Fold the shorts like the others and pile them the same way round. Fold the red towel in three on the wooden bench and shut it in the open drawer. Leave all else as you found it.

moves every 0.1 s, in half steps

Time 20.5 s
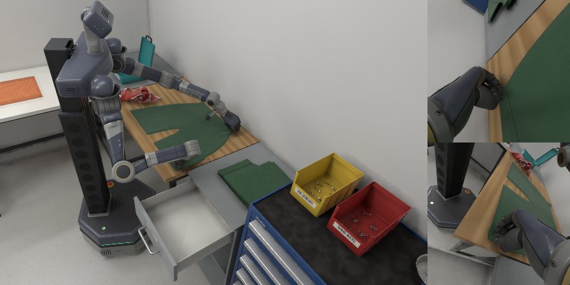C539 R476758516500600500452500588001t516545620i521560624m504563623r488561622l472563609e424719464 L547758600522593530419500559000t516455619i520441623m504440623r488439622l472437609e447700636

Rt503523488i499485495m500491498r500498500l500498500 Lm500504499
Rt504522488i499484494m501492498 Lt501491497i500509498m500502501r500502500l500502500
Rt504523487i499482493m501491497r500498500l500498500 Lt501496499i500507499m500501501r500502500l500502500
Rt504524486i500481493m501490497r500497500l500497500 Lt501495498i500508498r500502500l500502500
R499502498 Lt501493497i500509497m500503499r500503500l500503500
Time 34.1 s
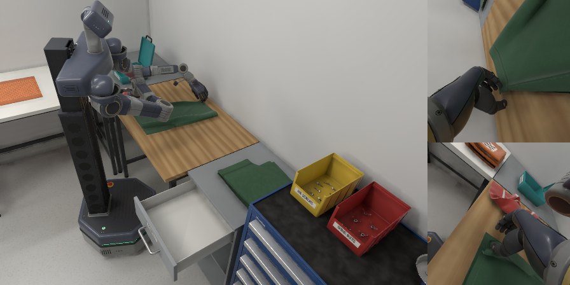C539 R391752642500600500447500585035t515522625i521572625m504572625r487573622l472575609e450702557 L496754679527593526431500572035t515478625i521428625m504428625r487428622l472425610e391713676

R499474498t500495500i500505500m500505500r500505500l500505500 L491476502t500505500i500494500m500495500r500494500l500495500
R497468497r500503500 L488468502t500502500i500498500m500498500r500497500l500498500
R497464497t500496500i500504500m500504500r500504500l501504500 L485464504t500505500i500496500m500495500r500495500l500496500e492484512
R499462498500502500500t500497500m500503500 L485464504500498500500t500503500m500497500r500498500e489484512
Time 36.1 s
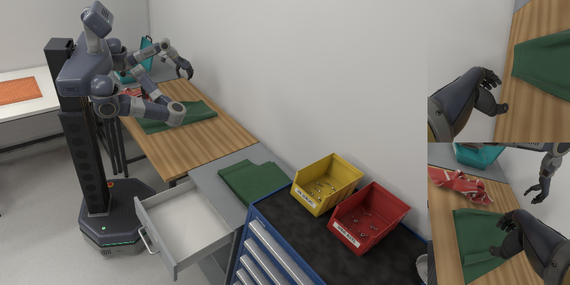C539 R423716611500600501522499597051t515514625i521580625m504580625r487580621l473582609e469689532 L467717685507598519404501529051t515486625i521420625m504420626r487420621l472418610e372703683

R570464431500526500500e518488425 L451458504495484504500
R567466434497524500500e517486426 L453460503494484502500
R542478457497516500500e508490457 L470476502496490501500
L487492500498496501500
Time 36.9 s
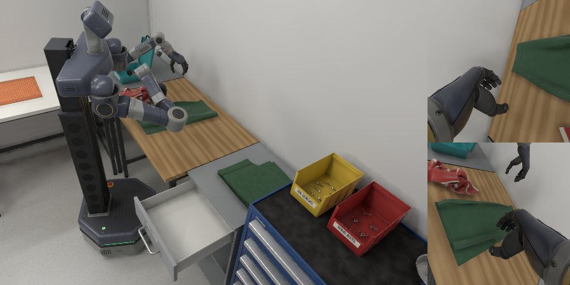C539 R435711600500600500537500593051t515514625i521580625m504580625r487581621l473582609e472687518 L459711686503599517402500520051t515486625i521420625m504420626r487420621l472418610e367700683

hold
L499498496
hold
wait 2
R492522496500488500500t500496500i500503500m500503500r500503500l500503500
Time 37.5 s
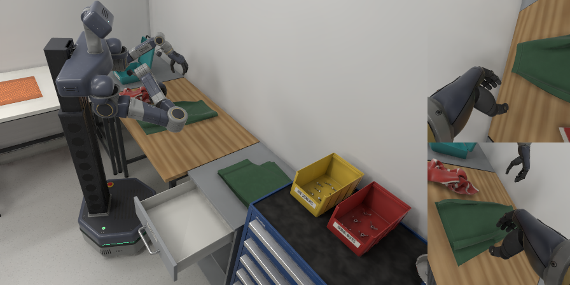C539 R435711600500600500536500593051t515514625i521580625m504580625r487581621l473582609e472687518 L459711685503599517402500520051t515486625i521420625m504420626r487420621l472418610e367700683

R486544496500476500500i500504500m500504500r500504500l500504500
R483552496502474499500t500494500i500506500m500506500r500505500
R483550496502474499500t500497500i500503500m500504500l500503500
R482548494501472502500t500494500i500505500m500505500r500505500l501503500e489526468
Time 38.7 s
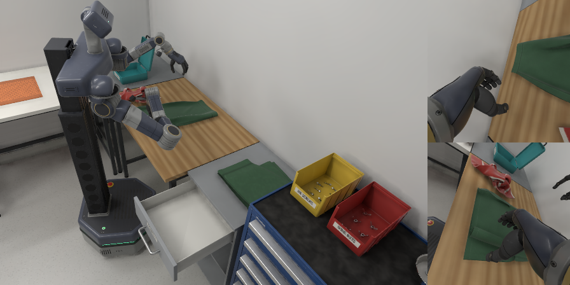C539 R427741599500600499478501598087t515496625i521598625m504597625r487598622l473594607e466701504 L459711685503599517402500520051t515486625i521420625m504420626r487420621l472418610e367700683

R496536498503474500500l499507497e498502494
R499536498500486500500t500498500
R499538498
R499536498500500500500
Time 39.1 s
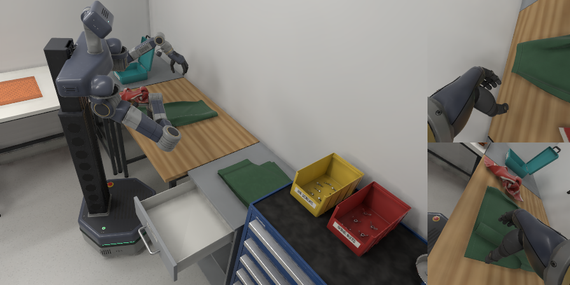C539 R427749599500600500467500594093t515493625i521601625m504601625r487601622l472601604e465703503 L459711685503599517402500520051t515486625i521420625m504420626r487420621l472418610e367700683

R497534497
R499526496
R497518497
R499508496
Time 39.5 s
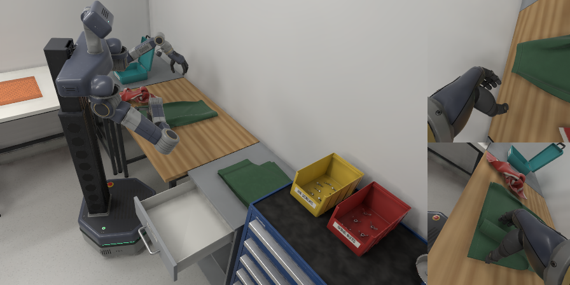C539 R427755599500600500466500594093t515493625i521601625m504601625r487601622l472601604e463706502 L459711685503599517402500520051t515486625i521420625m504420626r487420621l472418610e367700683

R502502490
R504500486
R505500481
R507498474
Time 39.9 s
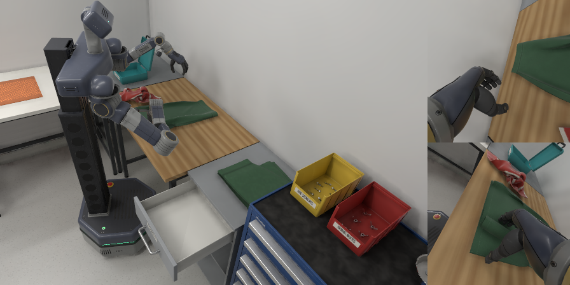C539 R428756597500600500467500594093t515493625i521601625m504601625r487601622l472601604e462706499 L459711685503599517402500520051t515486625i521420625m504420626r487420621l472418610e367700683

R507498468
R509500464
R510500463e495486460
R512500461
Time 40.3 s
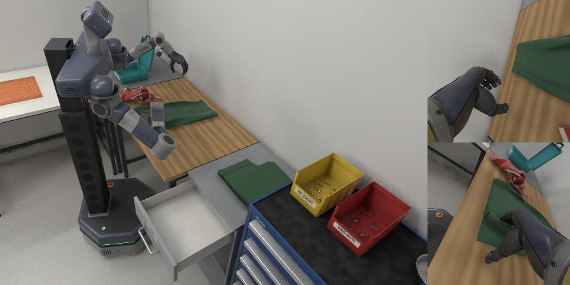C539 R430756589500600500467500594093t515493625i521601625m504601625r487601622l472601604e461705490 L459710685503599517402500520051t515486625i521420625m504420626r487420621l472418610e367700683

R512500461
R511500460
R511500460
R512500461
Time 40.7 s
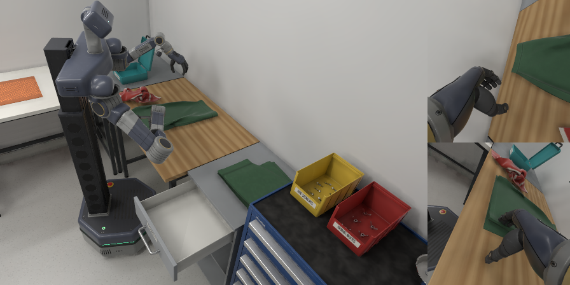C539 R433756581500600500467500594094t515493625i521601625m504602625r487601622l472601604e458702481 L459711685503599517402500520051t515486625i521420625m504420626r487420621l472418610e367700683

R512500464m500499500
R511500467
R510498471
R509498477
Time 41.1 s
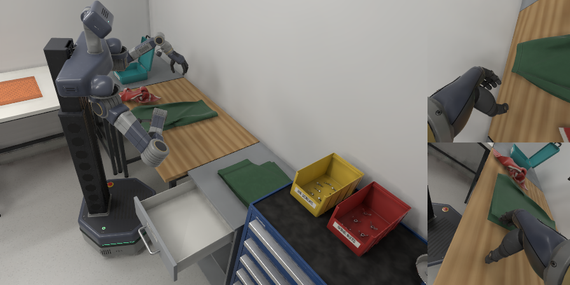C539 R436756574500600500467500594093t515493625i521601625m504601625r487601622l472601604e455699474 L459711685503599517402500520051t515486625i521420625m504420626r487420621l472418610e367700683

R507498481t500501500i500499500r500498500l500498501
R507494486t500504501i500497501m500498500r500494500l500496502
R508486494t500502500i500497500m500497500r500497500l500498501
R512474498t500505501i500497500m500498500
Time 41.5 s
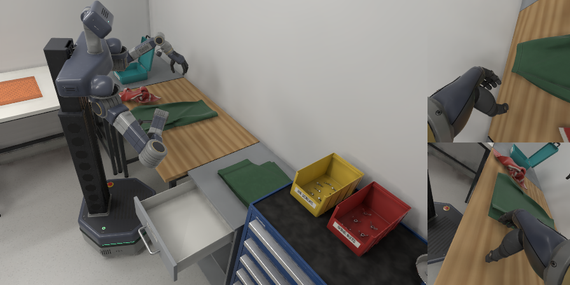C539 R438754572500600500467500594088t515496625i521599626m504599625r487597622l472598606e454698471 L459711685503599517402500520051t515486625i521420625m504420626r487420621l472418610e367700683

R513464500t500514502i500493501m500496500r500499500l500499500e514474501
R515460503t500501500i500501500m500499500
R517460504t500508501i500495501m500496500r500497500l501498501
R521464506502502496500t500493498i500501499
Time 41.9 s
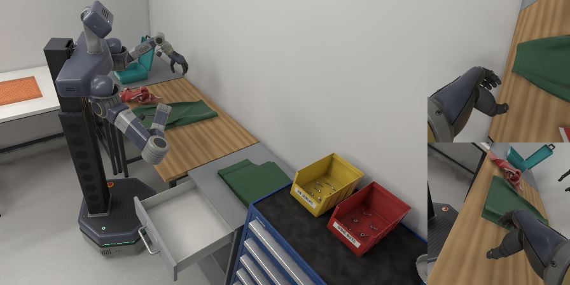C539 R441746572500600500467500594079t515502626i521595626m504597625r487596622l472597606e457693471 L459711685503599517402500520051t515486625i521420625m504420626r487420621l472418610e367700683

R522464508502504493500t500497498i500499499m500495500r500496500l500497502
R525464511502506490500t500496498i500500499l500497501
R530464514502506490500t500501499i500497500m500496500r500496500l500497501
R535464517504506492500t500504500i500495500m500497500l500498501
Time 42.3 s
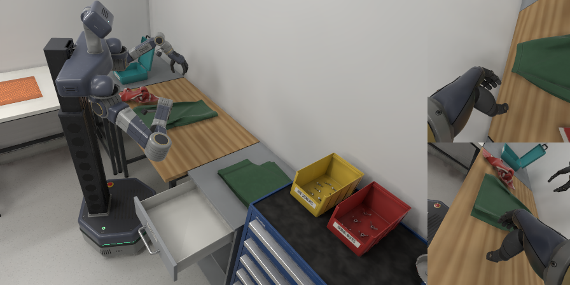C539 R448738575506600502470500595077t515500624i521593625m504592625r487592622l472593608e459689473 L459710685503599517402500520051t515486625i521420625m504420626r487420621l472418610e367700683

R541464521504506492500t500510501i500495501m500497500r500496500l500497501
R543462524502506490500t501524499i500489500m500493499l500497501e521474522
R547460528502506490500t500504500i500497500m500496500r500496500l500496501e523470525
R551460530502506490500t500498499i500499499e522474526
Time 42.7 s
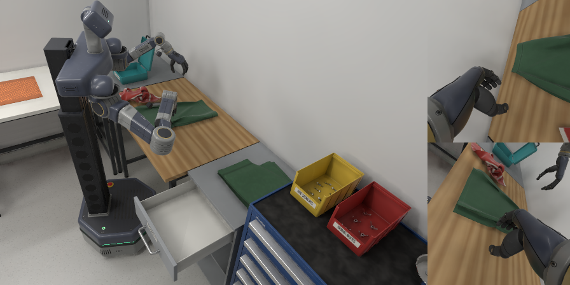C539 R458730581513599503474500597053t516517624i521583626m504585625r487588622l472589609e463684478 L459710685503599517402500520051t515486625i521420625m504420626r487420621l472418610e367700683

R554460530502506490500t500496500i500501500m500499501e520478527
R557460533502506490500i500499500m500498500r500499500l500499500e520480530
R555462535504506492500t500501500i500498500r500498500l500498500e518478531
R534476521503504495500t500499500i500498500r500498500
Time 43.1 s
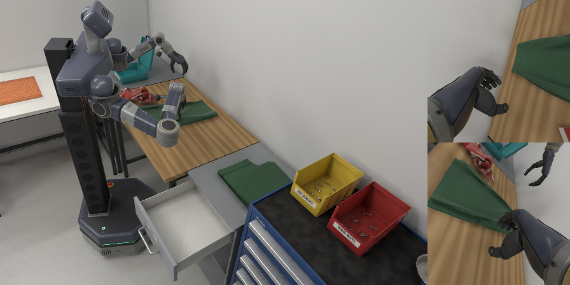C539 R470722588519598504479500598057t515512624i521584626m504584625r487586622l472587609e468679484 L459710685503599517402500520051t515486625i521420625m504420626r487420621l472418610e367700683

R511490507m500499500r500498500
R500498497
L497498497
hold
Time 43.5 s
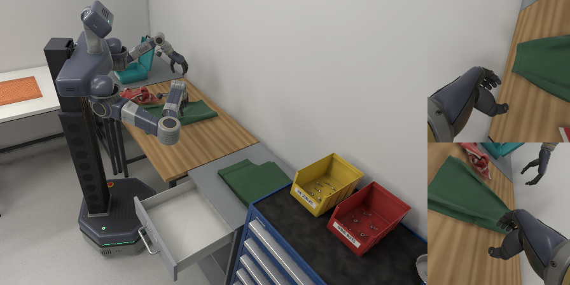C539 R472721589520598504479500598057t515511624i521583626m504583625r487584622l472586609e468678485 L459711685503599517402500520051t515486625i521420625m504420626r487420621l472418610e367700683

hold
hold
hold
R497500497
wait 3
R500500497 L500498497
R501500494 L503498495 B500500502
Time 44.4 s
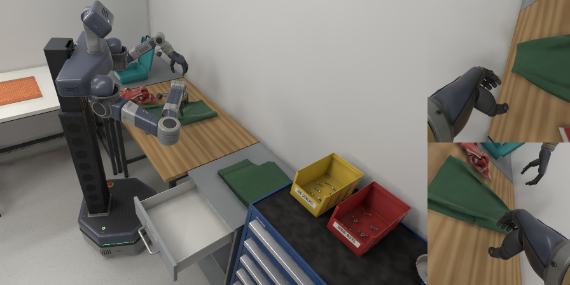C539 R472721589520598504479500598057t515511624i521583626m504583625r487584622l472586609e468678485 L459711685503599517402500520051t515486625i521420625m504420626r487420621l472418610e367700683

R502498493500502500500 L506498492502502499500 B499500504
R504498489500504500500 L511498491 B498500506
R504498486 L515498487500504500500 B498500508
R506500485500504500500 L520498486500504500500 B498500510
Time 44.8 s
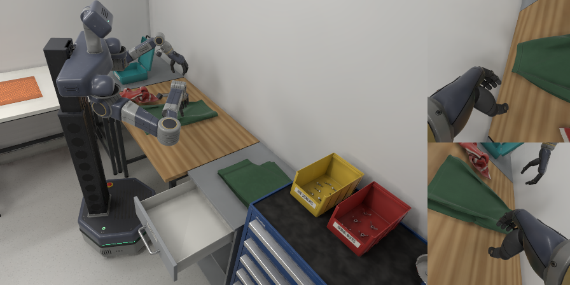C539 R472721589520598504480500598057t515511624i521583626m504583625r487584622l472586609e468678485 L459711685504598517402500520051t515486625i521420625m504420626r487420621l472418610e366700683

R509500482500504500500 L524498485500504500500 B497500512
R510500478500506500500 L527498483500506500500 B497500513
R509498477500506500500 L530498480500506500500 B497500515
R511498475500506500500 L533498477502506499500 B496500517
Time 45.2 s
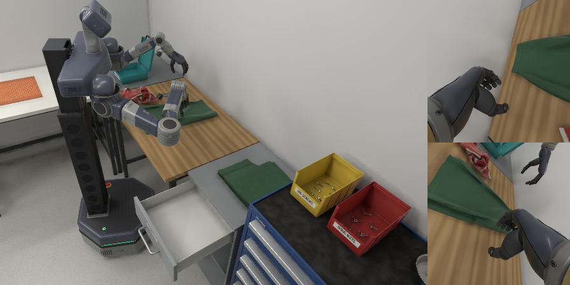C539 R472721589520598504480500598057t515511624i521583626m504583625r487584622l472586609e468679485 L459711685503599517402500520051t515486625i521420625m504420626r487420621l472418610e366698685

R514498476500506500500 L538498476502508499500 B496501518
R514498473500508500500 L538498474500508500500e537486510 B496501519
R514500470500508500500 L542500473500508500500e537486510 B495500520
R516500469500510500500e487498472 L545498473500508500500 B495500522
